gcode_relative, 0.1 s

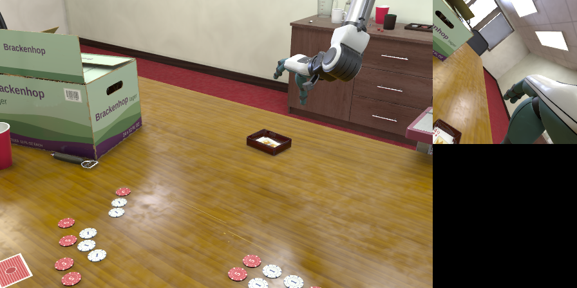R 535 -549 217, -39 -39 -84, -18 -85 49, 96, tips 15 -11 123, 24 102 125, 7 105 126, -10 40 66. Camera 1615 64 637, -69 -57 -44, -63 78 -1

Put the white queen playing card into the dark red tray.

G91 G1 X0.1 Y1.2 Z2.8
